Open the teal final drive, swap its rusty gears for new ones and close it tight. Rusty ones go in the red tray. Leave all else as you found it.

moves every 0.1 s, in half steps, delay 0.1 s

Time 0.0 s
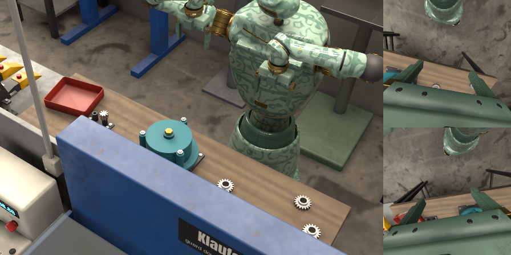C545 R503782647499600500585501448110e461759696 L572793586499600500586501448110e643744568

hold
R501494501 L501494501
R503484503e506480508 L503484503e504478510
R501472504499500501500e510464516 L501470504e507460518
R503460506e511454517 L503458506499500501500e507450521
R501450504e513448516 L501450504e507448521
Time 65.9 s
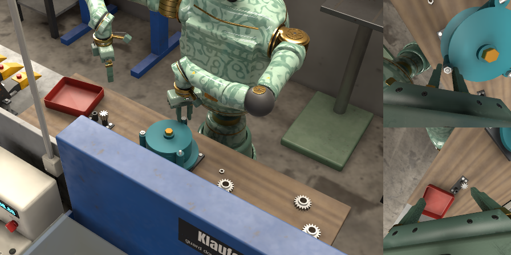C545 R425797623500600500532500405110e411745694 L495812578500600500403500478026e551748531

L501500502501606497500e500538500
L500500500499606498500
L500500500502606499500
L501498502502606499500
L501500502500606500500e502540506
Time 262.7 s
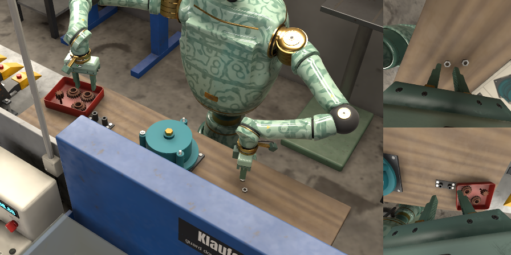C545 R409797598500600500402500519048e406743670 L548841538498600501478500402029e619766533

hold
L500500500
hold
hold
L498500501
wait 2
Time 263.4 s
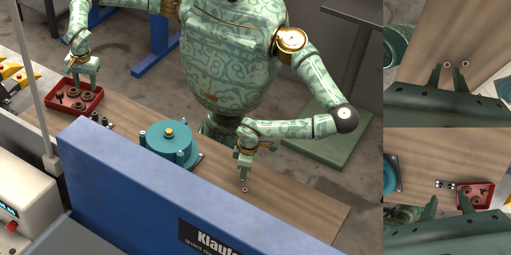C545 R409797598500600500402500519048e406743670 L548841538499600501479500402029e619766533

hold
L500500500500516500500
L500500500500534500497
L500500500500544500500
L501500502500544500500
L501500502500534500500
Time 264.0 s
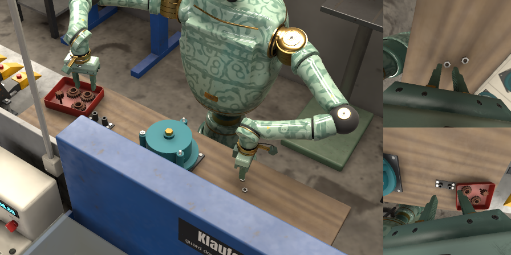C545 R409797598500600500402500519048e406743670 L548841537499600501458500409026e619767533

L500504500500520500500
L500512500500510500500
L500518500
L500526500500502500500
L500532500
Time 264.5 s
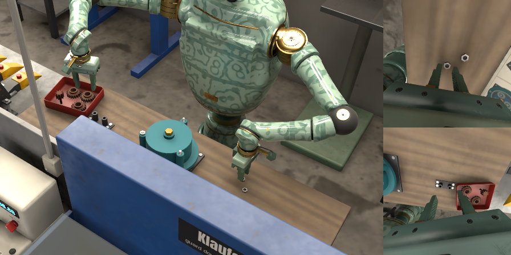C545 R409797598500600500402500519048e406743670 L548843538499600501442500418026e619768533

L501522502
hold
hold
L500498500498500501474
hold
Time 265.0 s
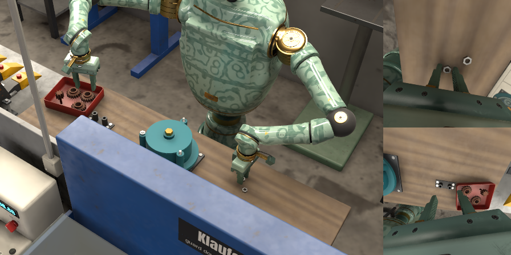C545 R409797598500600500402500519048e406743670 L548848538499600501442500419026e618770533

hold
hold
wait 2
L501474502
L501446502
L501428502502500499500
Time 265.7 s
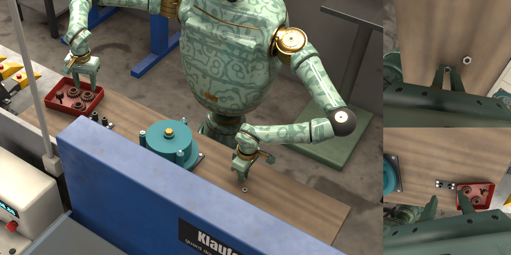C545 R409797598500600500402500519048e406743670 L548846538498600500442499419016e618769533

L498420501
L498416501
L498416501500498500500
L496414505500494500500
L488416510502486499500
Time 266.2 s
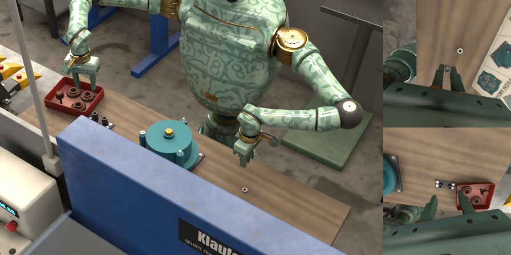C545 R409797598500600500402500519048e406743670 L548824538498600500442499418016e621760532

L466432525502466499500
L446452541500444500500
L427470553500424500500
L417484562500410500500
L410490567500402500500
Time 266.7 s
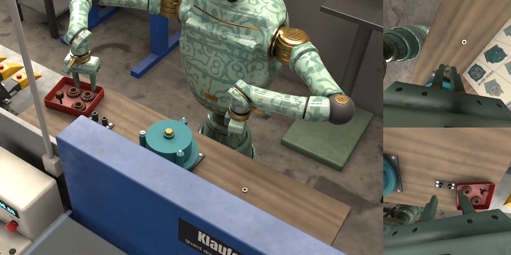C545 R409797598500600500402500519048e406743670 L537808546499600500480500402016e607750526

L405490570501398502500
L403488571501396502500
L404488573501396502500
L406488572499400503500
L413490565499406503500
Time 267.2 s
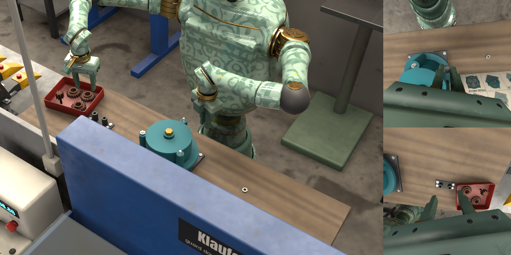C545 R409797598500600500402500519048e406743670 L511805565500600501568500427016e571737525

L430492551502426503500
L451494535502450503500
L476496518501474504500
hold
L500500500500498500500
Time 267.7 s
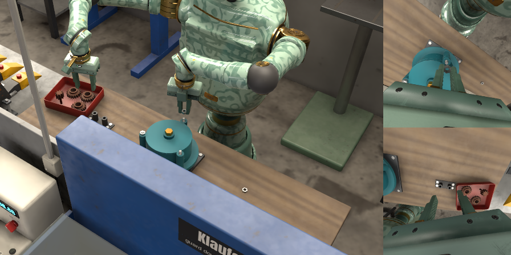C545 R409797598500600500402500519048e406743670 L495803577499600501597501477016e552728534

L500500500
hold
L501502502
L501520502
L500538500e494534494
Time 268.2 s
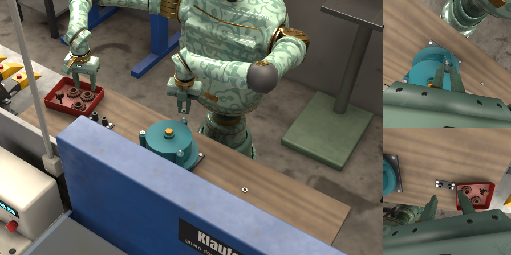C545 R409797598500600500402500519048e406743670 L495804578499600501597501478016e551728534

L498538501
L500528500501500502500
L500516500
hold
hold
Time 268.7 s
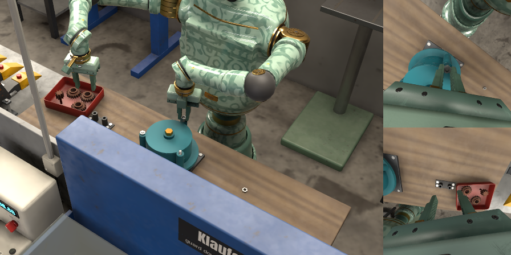C545 R409797598500600500402500519048e406743670 L495812578498600501597502478016e550735533

hold
L501500502
L500502500500508500500
L501502502500544500500
L501502502500584500500
L501502502499602498500
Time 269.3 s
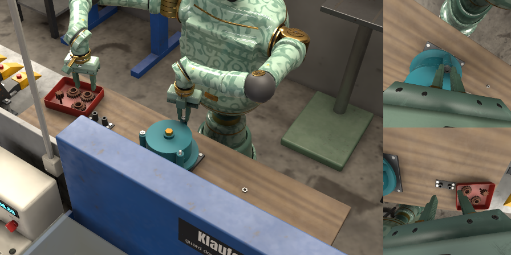C545 R409797598500600500402500519048e406743670 L495812578498600501593502464016e551736533

L501504502500606500500e503544493
L501504502500608500500
L501504502500608500500
L501504502499606498500e502542496
L501504502499606498500
